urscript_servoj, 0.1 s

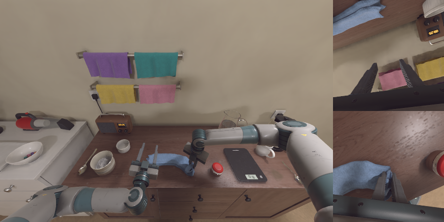R joints 78 37 -106 113 71 -73 118, 511 -160 124, 1 1 -100, -61 -79 -1, 15. L joints 35 34 -87 132 132 90 72, 547 95 266, 99 -7 -9, 8 98 18, 64. Torso joints 752. Base. Head 0 35. Camera 143 0 803, 82 0 -58, 0 -100 0
servoj([1.3601, 0.6418, -1.8433, 1.9708, 1.2406, -1.2710, 2.0573]) # right
rq_move(226) # right
servoj([0.6118, 0.5867, -1.5204, 2.3043, 2.3095, 1.5716, 1.2501]) # left
rq_move(127) # left
set_torso([0.752])
set_base([0.000, 0.000, 0.0000])
set_head([0.0003, 0.6097])

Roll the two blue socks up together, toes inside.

servoj([1.3581, 0.6398, -1.8457, 1.9666, 1.2404, -1.2723, 2.0563]) # right
rq_move(228) # right
servoj([0.6000, 0.5598, -1.5019, 2.3043, 2.4153, 1.6342, 1.3220]) # left
set_head([-0.0015, 0.6096])
